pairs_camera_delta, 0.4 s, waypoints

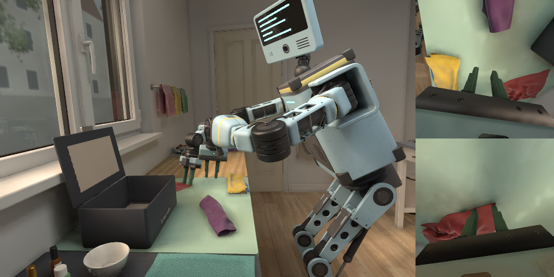R -100 211 1209, -16 98 -9, 74 6 -67, 31. L 15 148 1025, -8 94 34, -100 -8 -2, 28. Base. Camera 389, -5 -99 -14

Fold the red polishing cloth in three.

R: position x=+0 y=+5 z=+1 grip=-3 | base forward=+0 left=+0 turn_left=+0.0
